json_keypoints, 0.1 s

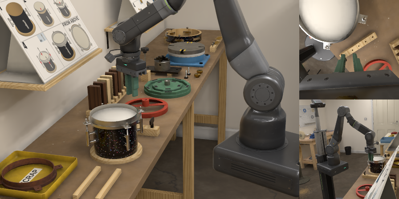R 515 109 1017, 0 0 -100, 99 -14 0, 20. Base. Camera -594 1350 1618, 60 -72 -36, -78 -63 -3
{"arm": {"points": [515.3, 108.2, 1137.0, 495.5, 111.6, 1017.0, 535.4, 105.9, 1017.1]}, "base": [0.0, 0.0, 0.000]}

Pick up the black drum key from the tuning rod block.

{"arm": {"points": [493.3, 78.3, 1136.4, 473.2, 78.5, 1016.4, 513.5, 79.2, 1016.4]}}
